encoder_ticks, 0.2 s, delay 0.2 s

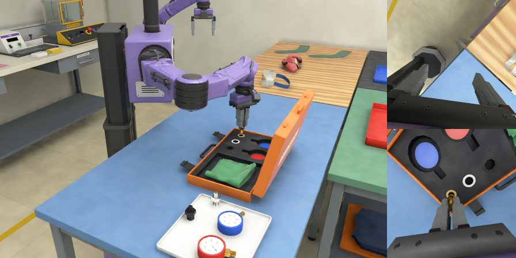R joints 94 70 83 129 -57 -105 -28, 393 -238 82, 0 0 -100, -87 -50 0, 11. L joints 84 106 134 126 12 -165 13, 279 420 291, 0 0 -100, 100 0 0, 94. Torso joints 707. Base. Camera 175 -1412 643, 3 89 -45, 100 -3 0
3121,2849,2995,3521,1394,851,1734,11,2998,3259,3574,3486,2180,173,2192,94,707,0,0,2048

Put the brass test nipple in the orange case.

3110,2844,2989,3517,1375,866,1728,0,2998,3260,3574,3486,2180,173,2192,94,707,0,0,2048
